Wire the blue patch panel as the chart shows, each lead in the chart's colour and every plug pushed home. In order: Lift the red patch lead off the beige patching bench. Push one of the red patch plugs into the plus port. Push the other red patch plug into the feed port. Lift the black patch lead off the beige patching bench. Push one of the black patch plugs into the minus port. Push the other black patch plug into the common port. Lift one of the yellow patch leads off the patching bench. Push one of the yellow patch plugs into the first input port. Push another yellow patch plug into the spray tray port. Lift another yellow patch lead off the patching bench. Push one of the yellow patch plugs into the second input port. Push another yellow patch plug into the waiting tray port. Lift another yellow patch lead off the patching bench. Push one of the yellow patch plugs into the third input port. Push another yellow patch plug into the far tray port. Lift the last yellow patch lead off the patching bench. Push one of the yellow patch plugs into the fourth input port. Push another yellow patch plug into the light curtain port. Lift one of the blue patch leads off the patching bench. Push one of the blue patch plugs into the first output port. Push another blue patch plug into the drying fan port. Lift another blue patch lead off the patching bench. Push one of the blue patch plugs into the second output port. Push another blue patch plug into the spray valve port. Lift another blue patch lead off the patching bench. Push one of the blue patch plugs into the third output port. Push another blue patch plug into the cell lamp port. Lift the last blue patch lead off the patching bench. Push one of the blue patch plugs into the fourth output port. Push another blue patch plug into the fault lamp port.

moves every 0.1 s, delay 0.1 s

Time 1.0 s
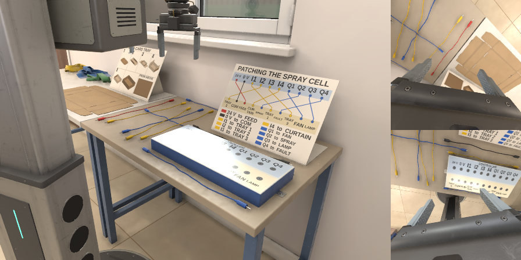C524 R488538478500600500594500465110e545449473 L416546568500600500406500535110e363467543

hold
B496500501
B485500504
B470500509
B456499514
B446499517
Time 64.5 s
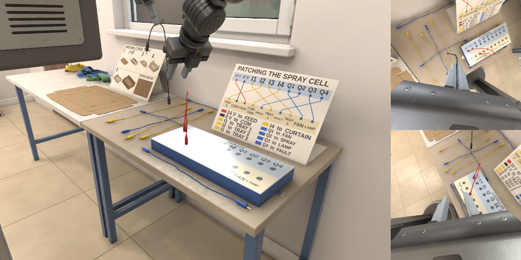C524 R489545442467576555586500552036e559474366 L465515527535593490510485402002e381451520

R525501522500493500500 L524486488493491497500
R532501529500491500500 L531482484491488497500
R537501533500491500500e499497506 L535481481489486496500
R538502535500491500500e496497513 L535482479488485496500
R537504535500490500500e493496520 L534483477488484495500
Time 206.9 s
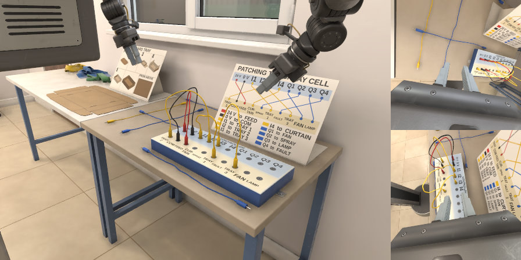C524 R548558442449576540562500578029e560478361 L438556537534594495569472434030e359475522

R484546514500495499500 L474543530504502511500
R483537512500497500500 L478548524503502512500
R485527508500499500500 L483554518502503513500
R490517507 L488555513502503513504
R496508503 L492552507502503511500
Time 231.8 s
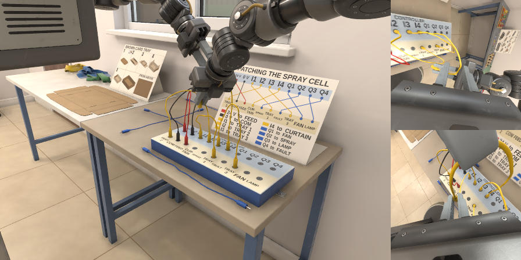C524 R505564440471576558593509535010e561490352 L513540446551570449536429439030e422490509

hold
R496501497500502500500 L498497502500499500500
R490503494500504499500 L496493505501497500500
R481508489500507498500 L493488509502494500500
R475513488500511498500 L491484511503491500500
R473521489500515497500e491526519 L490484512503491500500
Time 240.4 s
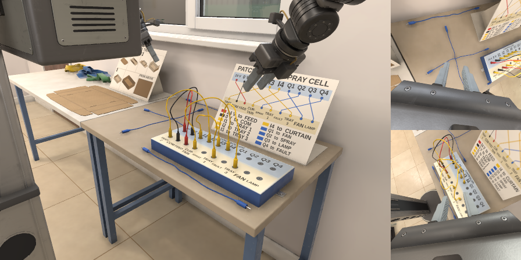C524 R538546418467577555586501551035e570474319 L458555560548588493519482404031e369480534

hold
hold
hold
hold
hold
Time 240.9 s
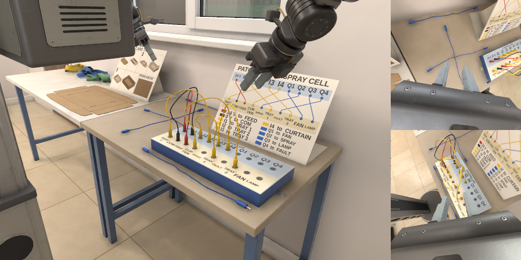C524 R536546417467577555586500551035e570474319 L457554559548587494520482404031e369480534

hold
hold
L501507501501501501500
L501515502501503502500
L500526500502505502500
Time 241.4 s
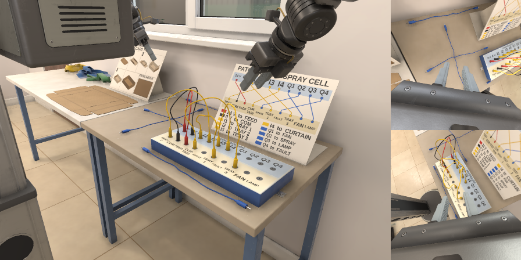C524 R536545416467577555586500551035e569474319 L456555558548588494519483403031e370481534

L499534500504508503500
L498544500506510504500
L498551500506511505500
L498554501506511505500
L499552501506511505500
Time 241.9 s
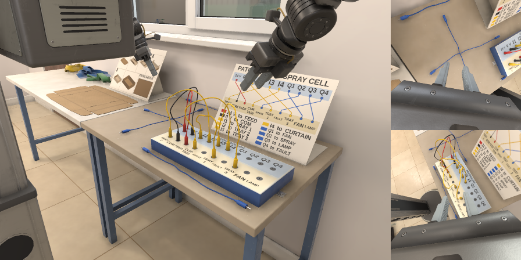C524 R536545416467577555586500551035e569474319 L455576558541591494504491400031e379490534

L499546500506510504500
L499538500505508503500
L498526500504505502500
L499516500503503501500
L499508500
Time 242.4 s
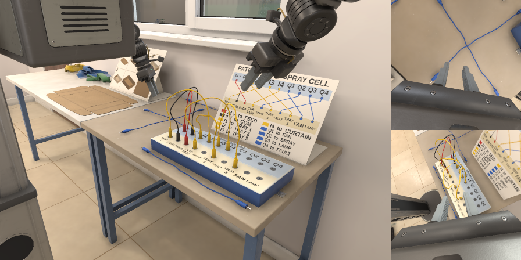C524 R536546416467577555586500551035e570474319 L455595558535594496490499401031e386498533

hold
L500499500500500500500
L500499500
hold
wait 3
L502504499
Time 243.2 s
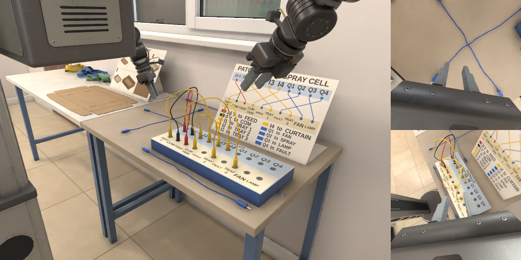C524 R536546416467577555586500551035e570474319 L455597559534594496489500401031e386498533

L505510499500500500503
L510518499
L514525499500500500495
L516530498
L516532498500499500492
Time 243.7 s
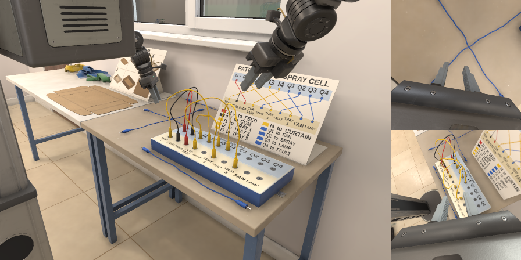C524 R536545416467577555586500551035e570474319 L459603558534594496489500401034e392503532

L514528499
L510525499
L506518499
L503514499
L501509500
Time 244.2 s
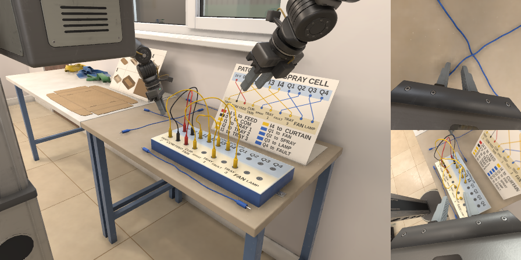C524 R536546416467577555586500551035e570474319 L465617558534594496490499401026e404513526

L501505500
L501502501
hold
hold
hold
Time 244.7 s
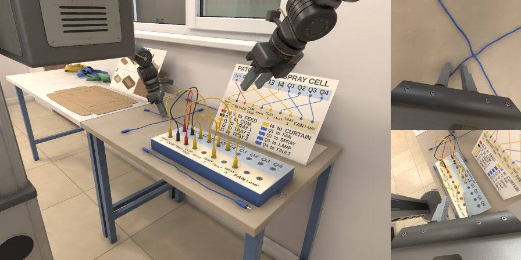C524 R536545416467577555586500551035e570474319 L465619557534594496490500401026e406515525

L500502501500500500474
hold
hold
hold
hold
hold
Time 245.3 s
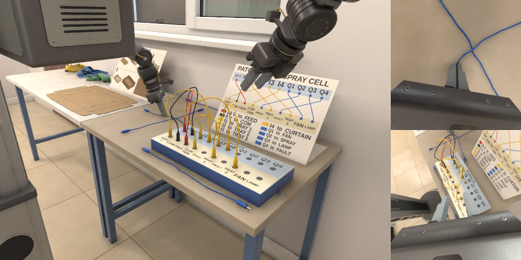C524 R536546416467577555586500551035e570474319 L465619558534594497490500401002e406515525

hold
hold
L501498499
L501492499
L501480500
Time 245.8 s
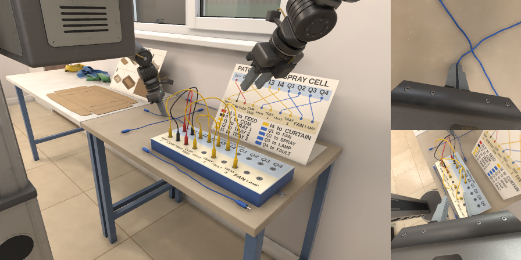C524 R536546416467577555586500551035e570474319 L465619558534594496490500401002e406514525

L500469500
L499458499499498499500
L500450500498496498500
L501445500496493497500
L502442500494490496500
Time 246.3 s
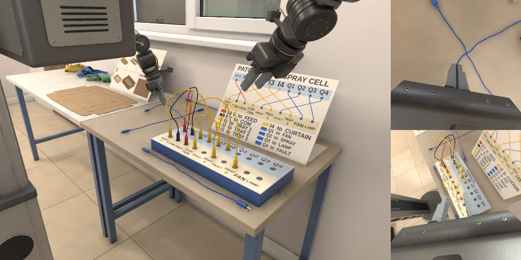C524 R536545416467577555586500551035e570474319 L465600558536593497494499400002e394500532

L501442499492487495500
L502442500491486494500e474473505
L502441500492486493500e476474505
L502440500493486494500
L502439500493487494500
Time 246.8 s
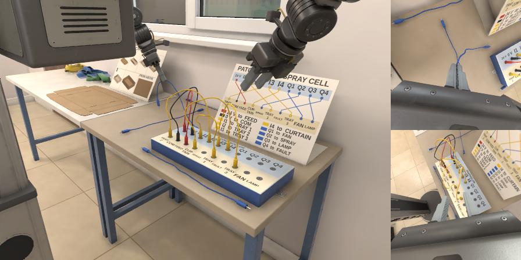C524 R536546416467577555586500551035e569474319 L466573558545589495514487402002e383489534

L502440500493488495500
L501439500493489495500
L502439500494489495500
L502440500494489495500
L501441500494489495500
